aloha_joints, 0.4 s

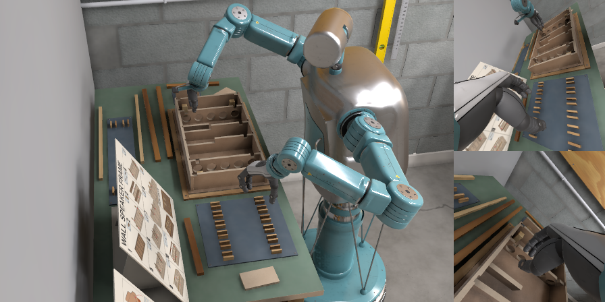R joints 129 25 -120 94 96 -106 150, 527 -236 108, -1 -3 -100, -1 -100 3, 20, tips 15 30 124, 21 64 125, 4 64 126. L joints 124 88 -90 120 112 -73 -16, 420 332 172, 0 0 -100, -64 77 0, 66, tips 15 -7 125, 21 -87 126, 4 -87 125. Torso joints 218. Base. Camera 729 1440 1197, -15 -78 -61, -98 19 1
[2.158, 1.541, -1.568, 2.091, 1.957, -1.269, -0.288, 0.68, 0.015, -0.007, 0.125, 0.021, -0.087, 0.126, 0.004, -0.087, 0.125, 2.250, 0.431, -2.095, 1.644, 1.668, -1.847, 2.620, 0.21, 0.015, 0.030, 0.124, 0.021, 0.064, 0.125, 0.004, 0.064, 0.126, 0.218, 0.000, 0.000, 0.000]

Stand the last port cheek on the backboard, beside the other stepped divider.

[2.158, 1.544, -1.568, 2.092, 1.957, -1.270, -0.289, 0.69, 0.015, -0.007, 0.125, 0.021, -0.087, 0.126, 0.004, -0.088, 0.125, 2.251, 0.431, -2.094, 1.645, 1.669, -1.848, 2.622, 0.20, 0.016, 0.030, 0.124, 0.021, 0.064, 0.125, 0.004, 0.064, 0.126, 0.218, 0.001, -0.099, -0.003]
